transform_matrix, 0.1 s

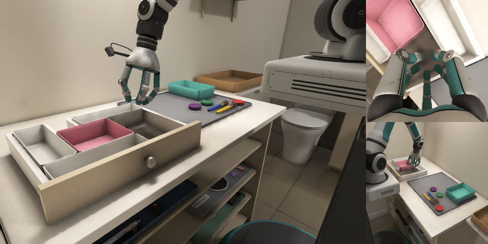R 498 316 916, -1 30 -95, -3 -95 -30, 34, tips 0 -25 146, 24 -8 147, 15 20 146, -15 20 147, -24 -7 146. Base. Camera -16 703 1103, 59 -71 -38, -76 -65 4
matrix: 1.000 -0.027 -0.007 0.498 -0.024 -0.953 0.302 0.316 -0.015 -0.302 -0.953 0.916; gripper: 0.034; thumb: 0.000 -0.025 0.146; index: 0.024 -0.008 0.147; middle: 0.015 0.020 0.146; ring: -0.015 0.020 0.147; little: -0.024 -0.007 0.146
base: 0.000 0.000 0.000

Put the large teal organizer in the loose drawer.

matrix: 1.000 -0.026 0.000 0.513 -0.025 -0.953 0.303 0.265 -0.008 -0.303 -0.953 0.916; gripper: 0.035; middle: 0.015 0.021 0.146; ring: -0.015 0.021 0.147
